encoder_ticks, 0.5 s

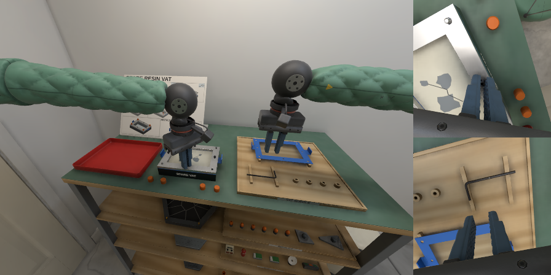R joints 120 66 -100 135 -69 94 -94, 512 -271 102, 0 0 -100, 29 96 0, 20. L joints 113 33 -98 128 108 -81 128, 531 5 54, 0 0 -100, -58 82 0, 7. Torso joints 456. Base. Camera 149 -14 379, 85 -11 -51, -13 -99 0
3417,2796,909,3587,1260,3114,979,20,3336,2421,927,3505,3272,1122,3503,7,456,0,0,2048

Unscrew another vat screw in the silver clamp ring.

3417,2796,909,3587,1260,3114,979,20,3367,2416,900,3503,3289,1142,3804,0,456,0,0,2048
